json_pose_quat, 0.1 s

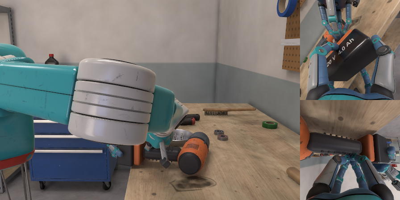R 405 -320 970, 41 66 -63, -37 75 55, 0, tips 0 -4 123, 4 0 122, 0 5 123, -6 0 123. L 384 -244 943, 31 -85 -42, -93 -36 5, 119, tips 0 69 123, 44 0 123, 0 -63 124, -44 0 123. Camera -113 -848 1247, 68 71 -20, 72 -69 0
{"right": {"position": [0.405, -0.320, 0.970], "rotation": [0.271, -0.107, 0.895, 0.337], "gripper": 0.000, "thumb": [0.000, -0.004, 0.123], "index": [0.004, 0.000, 0.122], "middle": [0.000, 0.005, 0.123], "ring": [-0.006, 0.000, 0.123]}, "left": {"position": [0.384, -0.244, 0.943], "rotation": [0.320, 0.702, -0.465, 0.433], "gripper": 0.119, "thumb": [0.000, 0.069, 0.123], "index": [0.044, 0.000, 0.123], "middle": [0.000, -0.063, 0.124], "ring": [-0.044, 0.000, 0.123]}}

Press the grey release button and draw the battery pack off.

{"right": {"position": [0.402, -0.321, 0.952], "rotation": [0.262, -0.106, 0.899, 0.334], "thumb": [0.000, 0.024, 0.100], "index": [-0.032, 0.000, 0.086], "middle": [0.000, -0.031, 0.086], "ring": [0.030, 0.000, 0.087]}, "left": {"position": [0.384, -0.245, 0.962], "rotation": [0.323, 0.705, -0.460, 0.433], "gripper": 0.104, "thumb": [0.000, 0.033, 0.127], "index": [0.001, 0.000, 0.105], "middle": [0.000, -0.011, 0.118], "ring": [0.001, 0.000, 0.104]}}
